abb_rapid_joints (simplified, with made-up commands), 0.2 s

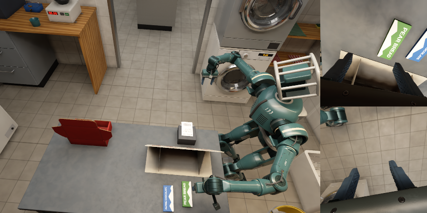R joints 83 75 -65 116 -83 107 -48, 374 -351 162, 0 0 -100, 100 -1 0, 60. L joints 95 54 -84 54 -78 98 -86, 547 433 144, 1 -26 -97, 100 4 0, 81. Torso joints 285. Base. Camera 827 754 1194, -6 -64 -76, -100 4 4
T_ROB_R: MoveAbsJ [83.1,75.4,-64.6,115.9,-83.1,107.4,-48.3], v10, fine, tool0;
T_ROB_R: g_MoveTo 60.3;
T_ROB_L: MoveAbsJ [94.7,53.7,-84.4,53.9,-78.3,98.3,-85.5], v10, fine, tool0;
T_ROB_L: g_MoveTo 81.0;
Set_torso [285.4];
Set_base [0.0,0.0,0.0];

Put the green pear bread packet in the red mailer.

T_ROB_R: MoveAbsJ [83.1,75.3,-64.6,115.8,-83.1,107.5,-48.3], v80, fine, tool0;
Set_base [-2.0,12.4,-1.6];
